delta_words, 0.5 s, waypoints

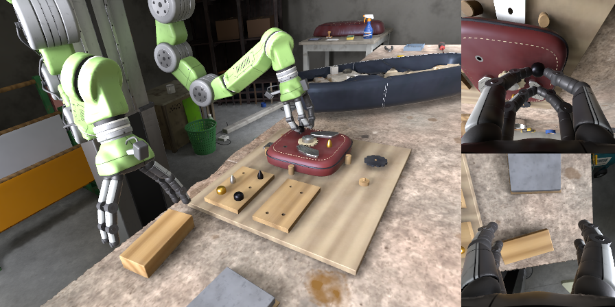R -194 337 431, 19 94 -27, -69 -7 -72, 126, tips 18 -74 147, 18 74 147, -18 74 147, -18 -74 147. L 183 385 862, 27 95 -17, 51 0 86, 16, tips 18 16 146, 18 -17 146, -18 -6 146, -18 4 146. Base. Camera 472, -6 47 88, 99 12 0

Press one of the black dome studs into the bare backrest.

R right 0 L down 7 close 15t500487495i500517493m500516492r500483491 B500500500
